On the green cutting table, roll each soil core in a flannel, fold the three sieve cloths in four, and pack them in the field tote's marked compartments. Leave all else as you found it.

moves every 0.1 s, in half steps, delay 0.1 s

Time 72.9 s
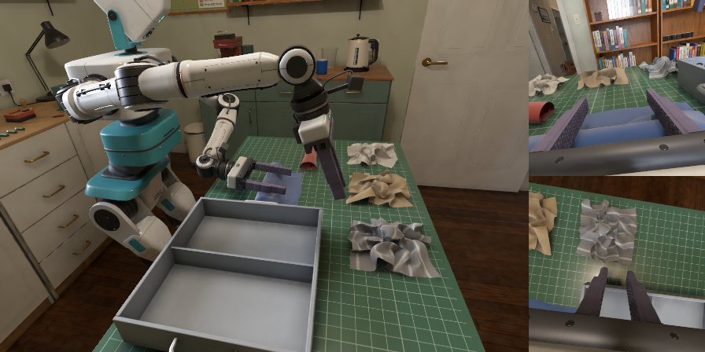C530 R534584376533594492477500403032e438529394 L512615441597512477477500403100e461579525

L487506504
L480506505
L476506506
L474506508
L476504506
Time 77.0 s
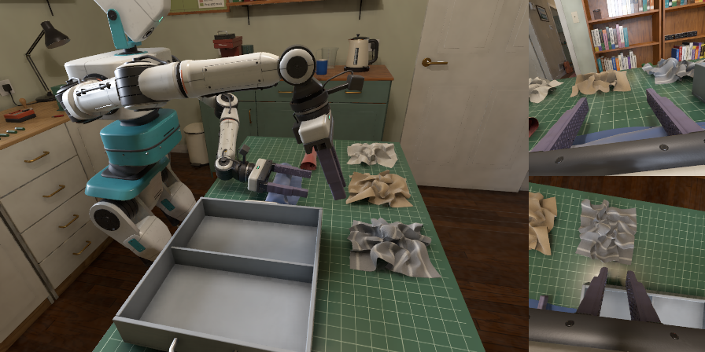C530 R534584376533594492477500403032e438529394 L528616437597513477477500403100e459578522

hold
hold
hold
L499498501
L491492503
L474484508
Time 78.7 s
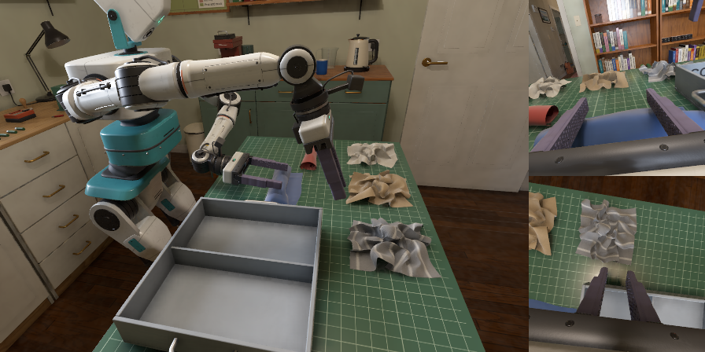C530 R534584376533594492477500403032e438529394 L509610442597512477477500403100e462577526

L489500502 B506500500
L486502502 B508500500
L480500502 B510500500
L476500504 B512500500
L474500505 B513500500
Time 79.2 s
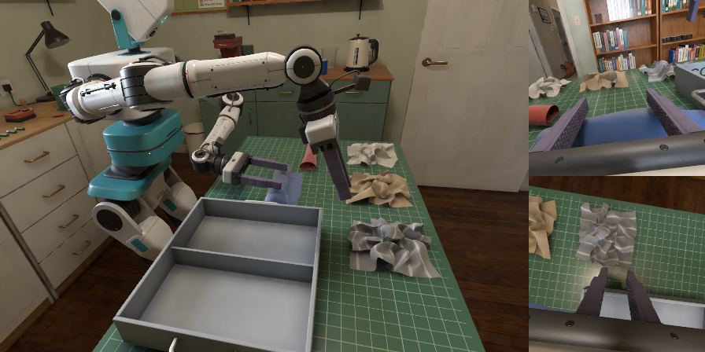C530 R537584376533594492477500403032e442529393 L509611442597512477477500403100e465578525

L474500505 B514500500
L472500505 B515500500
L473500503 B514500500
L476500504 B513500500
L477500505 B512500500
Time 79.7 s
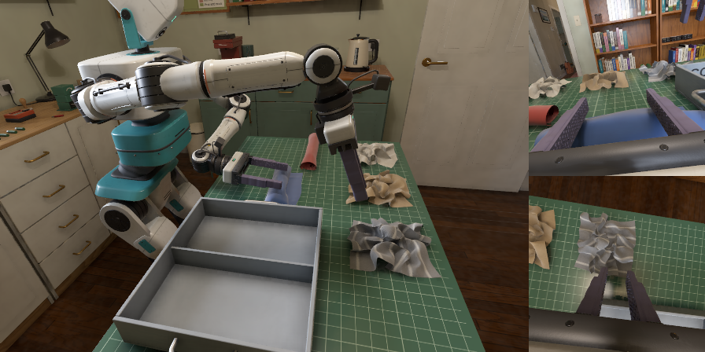C530 R546584374533594492477500403032e449529392 L509611442596512477477500403100e472579523

L480500502 B510500500
L486500502 B508500500
L489500502 B505500500
B503500500
hold
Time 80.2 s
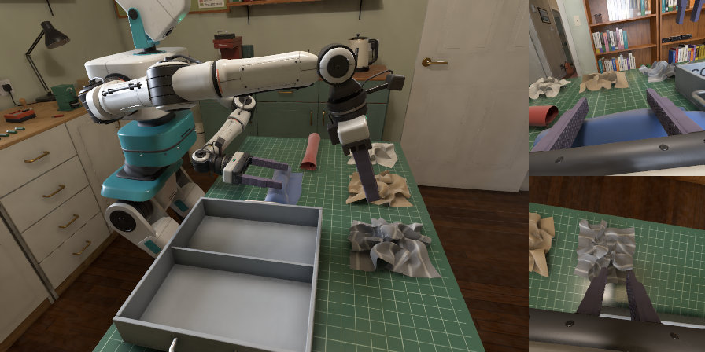C530 R551584373533594492477500403032e454529391 L510611442597512477477500403100e476580522

hold
hold
L497504500
L497508500
L497512500
L496514501e491518505
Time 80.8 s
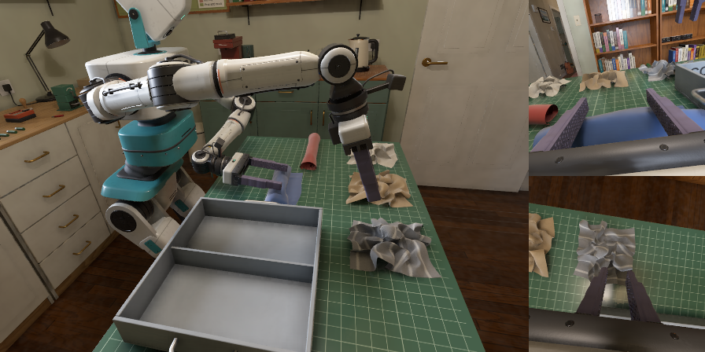C530 R551584373533594492477500403032e455529391 L509611442597512477477500403100e476581522

L499512501e491522508
L501508501e494518508
L501506499
L504506499
L509506497
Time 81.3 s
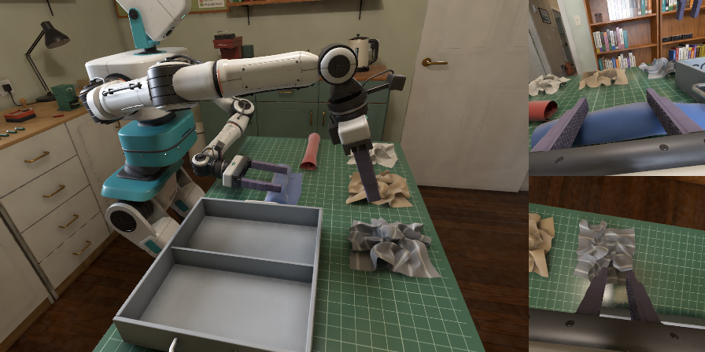C530 R551584373533594492477500403032e455529391 L509613442597512477477500403100e474585523

L514506498
L519506496
L523506495
L524508494
L527508494
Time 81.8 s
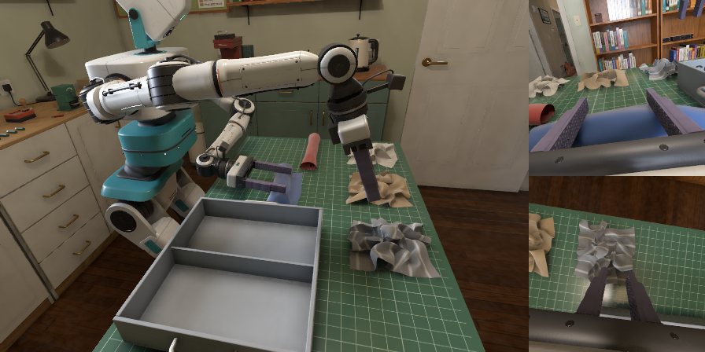C530 R551584373533594492477500403032e455529391 L513613441597512477477500403100e474584523

L527508494
L530506494
L533506491
L536508491
L534508493
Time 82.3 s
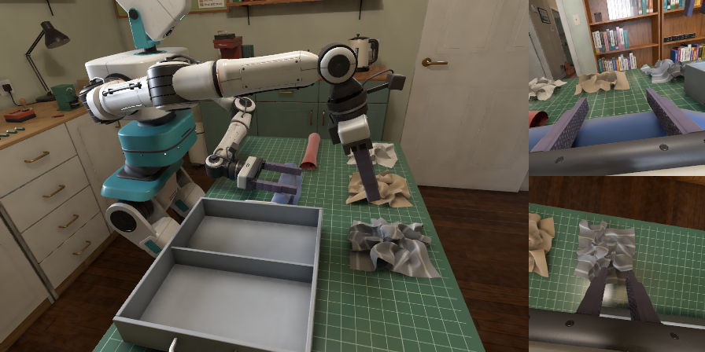C530 R551584373533594492477500403032e455529391 L521614439597512477477500403100e475583523

L534508493
L536508491
L536508491
L536508491
L536510491
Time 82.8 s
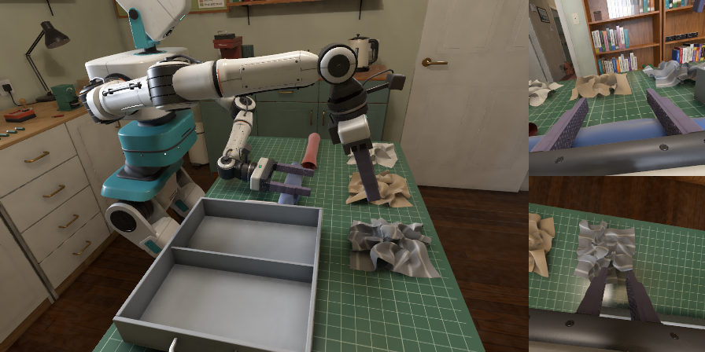C530 R551584373533594492477500403032e455529391 L531615437597512477477500403100e475582522

L533508491
L531510492
L527510494
L523508495
L519508496
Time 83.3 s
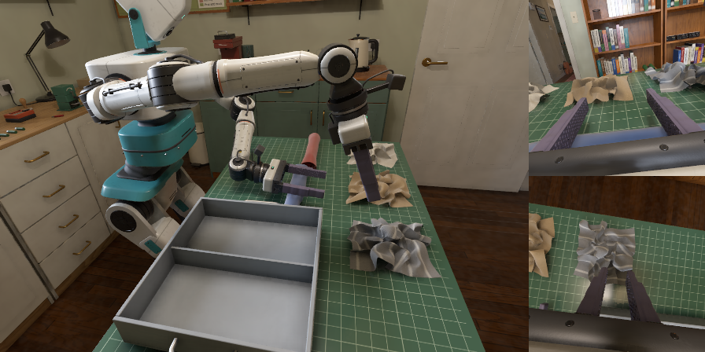C530 R551584373533594492477500403032e455529391 L539615435597513477477500403100e475581520

L517508495
L513508496
L509506497
hold
hold
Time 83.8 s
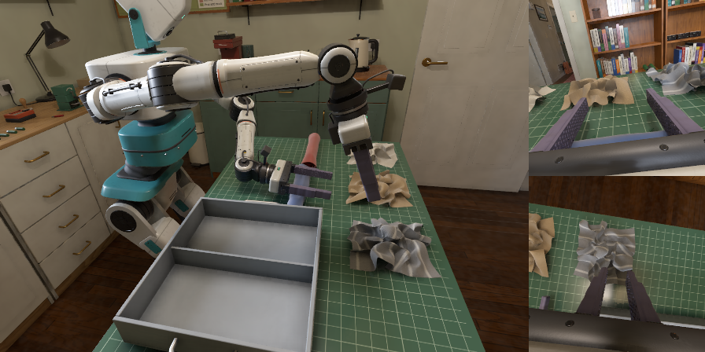C530 R551584373533594492477500403032e455529391 L544616433597513477477500403100e474580519

hold
R501502504500500500496 L499496501499500499495
R503504509 L499486501500500500500
R502506514500498500500 L503472506501502501500
R502508523501494499500 L507466513504504504500
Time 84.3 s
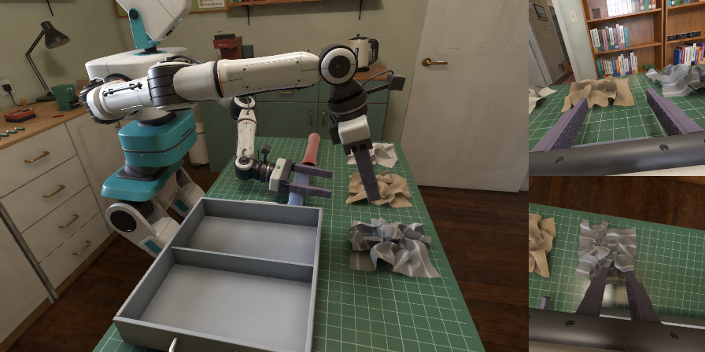C530 R551584375533594492477500403028e455529391 L544614434596513477477500403098e475580519

R502514531502488496500 L518474527508508514495
R503518538500482494500 L527484540511512523500
R503520544500478492500 L530488546513514526495
R503520547502476493500 L530490546513514526500
R503520544502478493500 L530490546513514526495
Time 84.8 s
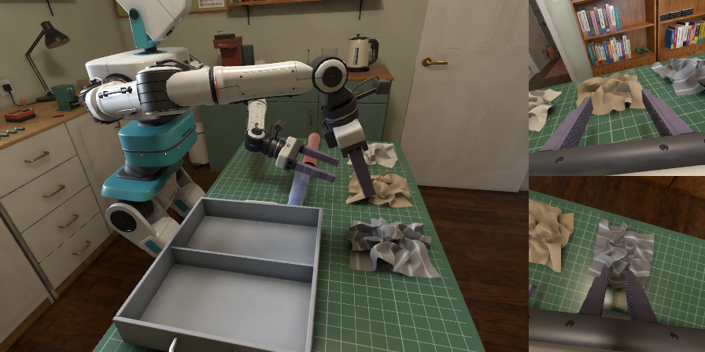C530 R552589385539592498492501400028e451530386 L550608443590532470467504406085e485571535

R504522545502478493500 L533492546515514527500
R504524548502476493500 L533494541513514529495
R507524554502478493500 L532496531513516529500
R511528561502478493500 L530500524515514527495
R513532570502478493500 L529504519515514527500
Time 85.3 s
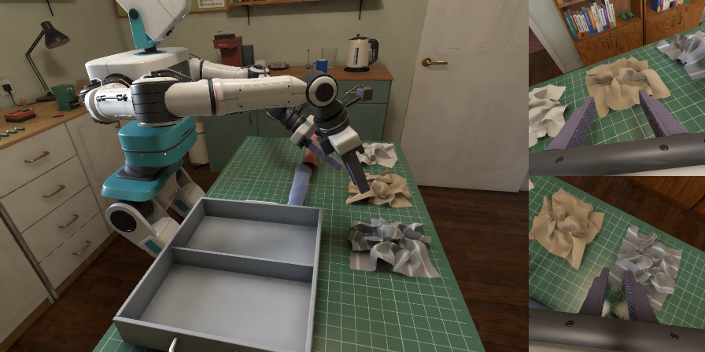C530 R553595399544589508514502401028e449533383 L558606454573558464453506412070e491559550

R515534574502478493500 L528506515513514529495
R515534574502478493500 L529506514512514527500
R515532574500476492500 L531504509513514526495
R513532570502478493500 L528506509513514526500
R512526557502482496500 L522504506512512522495
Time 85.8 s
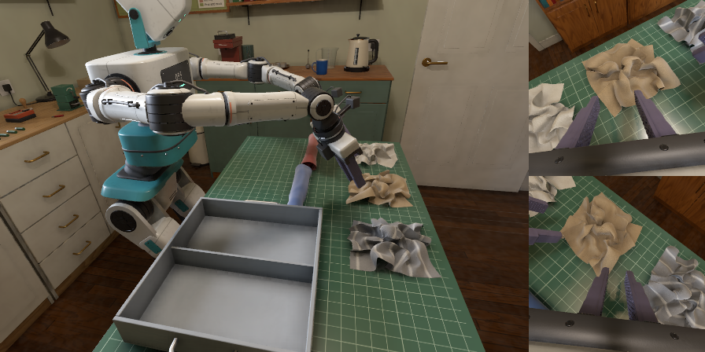C530 R557604419547586519535501407028e453539386 L567607458551579465441502420060e492552546

R510518540502488496500 L514504506508510514500
R504508521500494497500e501500504 L507502504504506507495
R500502506e499492501 L503500503
L500500500500500500495
hold
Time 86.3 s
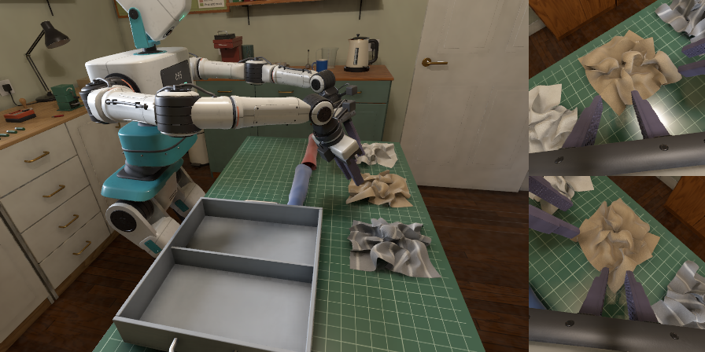C530 R559607427548585522543500410028e455541389 L570608459540585466435500424050e490550535

L501500501500498500495
hold
L500500500501500499495
hold
L500500500500500500495
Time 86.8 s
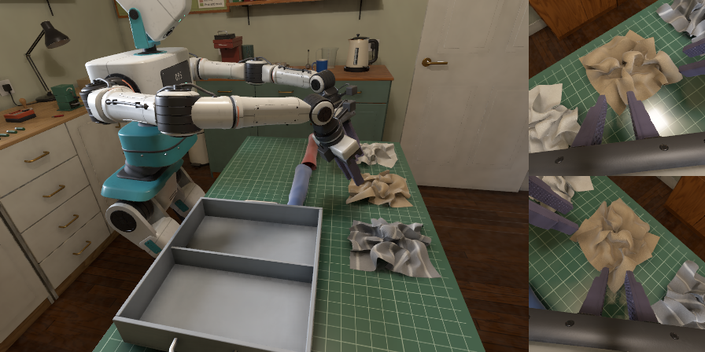C530 R559607426548585523542500409028e455541389 L570608459541585466436500423035e490550535

hold
R500502500 L501502501
R500512497 L503512503499496499500
R503522494 L504522504499494499500
R506534489 L507534510499488499500
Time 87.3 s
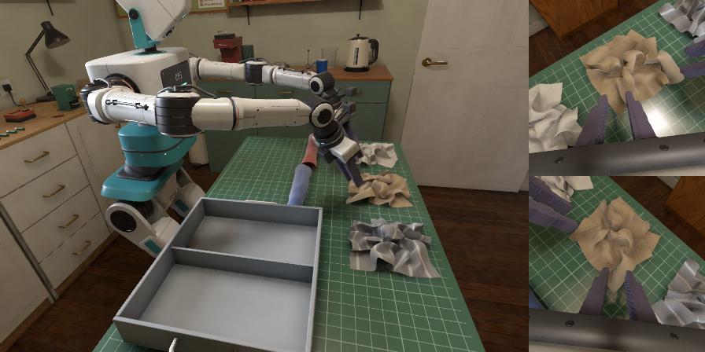C530 R559609426548585522542500409028e455542389 L570610459542585467437500422030e490551536

R507544487 L510542513499484499497
R508548485 L510548513499484499500
R507546487 L511546512497486497500
R505536490 L507538510499490496500
R503526494 L503526506500494497500
